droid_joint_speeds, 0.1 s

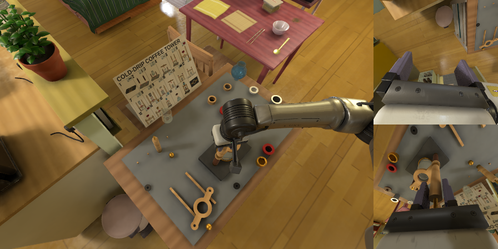R joints 70 49 -88 126 -108 87 81, 393 -189 279, 0 0 -100, 8 100 0, 29. L joints 22 112 -8 115 115 -95 21, 331 498 570, 0 0 -100, 0 -100 0, 94. Torso joints 749. Base. Head -15 63. Camera 221 -16 838, 43 -11 -89, -25 -97 0

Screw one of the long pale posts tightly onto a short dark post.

[0.13, 0.00, -0.17, 0.01, 0.02, -0.09, -2.02, 0.69, 0.01, 0.00, -0.01, 0.00, 0.00, -0.01, 0.00, 0.00, -0.002, 0.000, 0.000, 0.00, 0.00, 0.00]
